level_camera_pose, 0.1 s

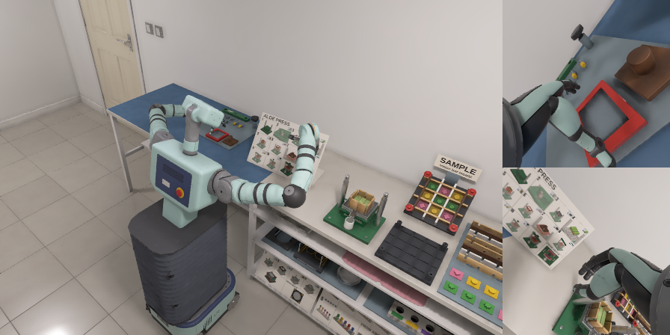R 302 926 1310, 0 100 0, 58 0 82, 17, tips 13 24 105, 20 54 105, 5 54 105. L -186 1197 1940, -5 100 5, -63 1 -77, 81, tips 13 28 91, 18 -107 93, 3 -108 93. Base. Camera 1240, 2 61 79, 100 -3 0
R575732577500600500558500582017t500500500i500500500m500500500 L454799735495600505437501423081t500500500i500500500m500500500 B500500500

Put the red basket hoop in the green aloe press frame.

R575732577500600500558500582018 L454800735t500500499
